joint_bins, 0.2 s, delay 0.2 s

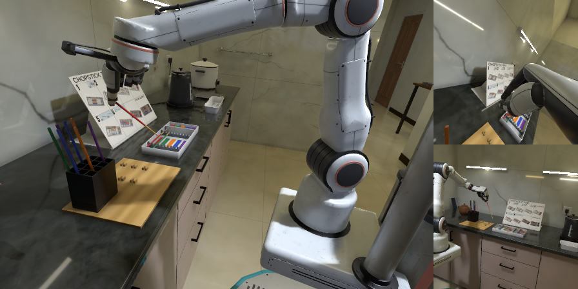R joints -29 8 100 -90 76 89, 688 110 1114, 42 -20 -88, 57 -69 44, 0, tips 21 54 177, 23 77 178, 9 65 89, -15 61 80, -31 60 72. Torso joints 440. Base. Camera 162 647 1309, 31 -85 -42, -92 -37 9

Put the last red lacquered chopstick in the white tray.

141 129 136 134 102 94 0 128 128 128 128 128 128 128 128 128 128 128 128 128 128 128 128 128 128 128
